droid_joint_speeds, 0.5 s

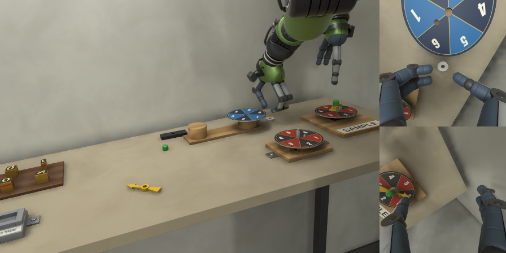R joints -1 28 64 17 -116 27, 622 -187 123, 22 0 -98, 89 -40 20, 126, tips 0 -75 146, 12 74 147, -12 74 147. L joints -25 23 56 -32 -49 -128, 612 20 35, 0 1 -100, 98 20 1, 34, tips 0 26 130, 12 -25 130, -12 -25 130. Torso joints 805. Camera -224 502 352, 90 -25 -35, -30 -95 -9

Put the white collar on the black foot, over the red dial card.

[0.00, 0.00, 0.00, 0.00, 0.00, 0.00, 0.00, 0.000, 0.000, 0.000, 0.000, 0.000, 0.000, 0.000, 0.000, 0.000, 0.00, 0.01, -0.04, -0.01, 0.03, 0.02, 0.72, 0.000, 0.000, 0.000, 0.000, 0.000, 0.000, 0.000, 0.000, 0.000, 0.000]
